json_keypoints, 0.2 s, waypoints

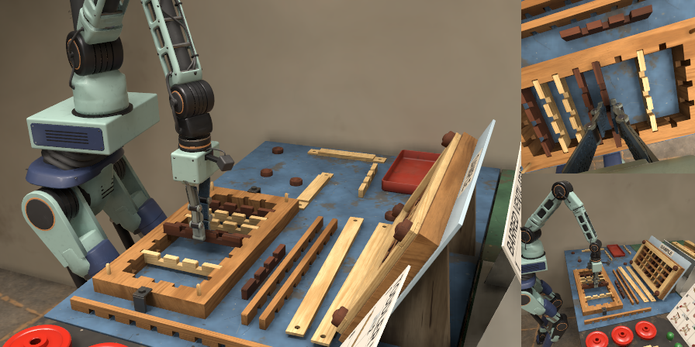R 382 -237 56, 0 0 -100, -12 -99 0, 11. Base. Camera 871 -1296 658, -29 88 -38, 95 30 -3
{"arm": {"points": [382.6, -236.3, 176.4, 384.3, -221.1, 56.4, 380.7, -252.1, 56.4]}, "base": [0.0, 0.0, 0.000]}

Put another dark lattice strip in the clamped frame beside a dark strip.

{"arm": {"points": [381.9, -237.1, 173.4, 382.9, -227.4, 53.4, 380.6, -247.3, 53.4]}}
